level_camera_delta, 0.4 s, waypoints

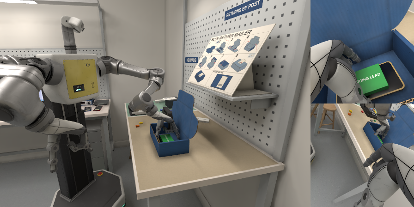R -258 285 422, 0 100 0, 60 0 80, 67, tips 9 -6 134, 16 107 135, 7 47 80, -11 43 72. L 55 396 733, 7 96 -27, -96 -1 -28, 72, tips 9 9 133, 16 -111 134, 7 -47 80, -11 -43 71. Base. Camera 425, -1 28 96, 100 2 0

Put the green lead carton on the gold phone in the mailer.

R500500500500500500499t500500500m500500499r500500499 L499489501500500500505t500505498i500501501m500500500r500500500 B500500500
